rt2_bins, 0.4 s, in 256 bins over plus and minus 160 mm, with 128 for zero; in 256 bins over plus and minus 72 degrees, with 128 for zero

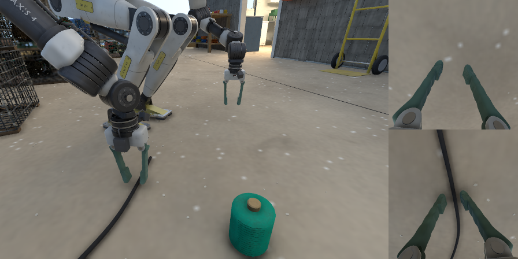R 311 -387 32, 0 0 -100, 95 31 0, 33. L 429 249 86, 0 0 -100, -94 -34 0, 50. Camera 658 -706 402, -38 81 -44, 91 42 -1

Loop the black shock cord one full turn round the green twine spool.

0 128 127 115 128 128 128 186 128 128 128 128 128 128 152
